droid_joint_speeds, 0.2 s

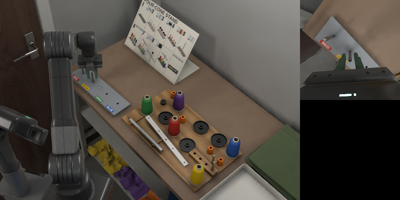R joints -20 50 71 0 59 0, 629 143 63, 0 0 -100, 35 -94 0, 25. Torso joints 418. Base. Camera -595 -490 1469, 63 18 -76, 28 -96 1

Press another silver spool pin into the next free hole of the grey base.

[0.00, -0.03, -0.01, 0.00, 0.04, 0.00, 0.77, 0.001, 0.000, 0.000, 0.00]
